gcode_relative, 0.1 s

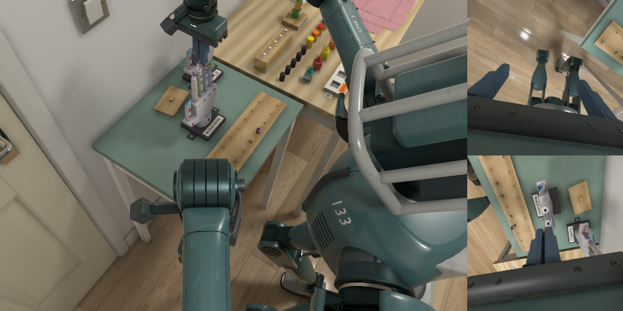R 465 -295 274, 1 -1 -100, 95 -31 1, 3. L 316 156 310, 0 0 -100, 0 -100 0, 110. Base. Camera 259 336 877, 9 -53 -84, -97 -25 5

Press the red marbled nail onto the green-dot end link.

T1 G91 G1 X0.0 Y0.0 Z-5.0 A0.0 B0.0 C0.0 S0.0
